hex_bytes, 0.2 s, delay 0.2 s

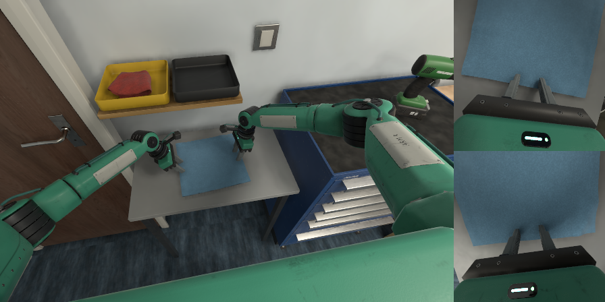R 45 722 559, -21 98 -7, -29 1 96, 41. L -194 721 496, 42 90 13, 28 0 -96, 40. Base. Camera 1519, 0 78 62, 100 0 0

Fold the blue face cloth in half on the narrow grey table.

8037D1802800800800D0180082780480380C7FFBFC800800800
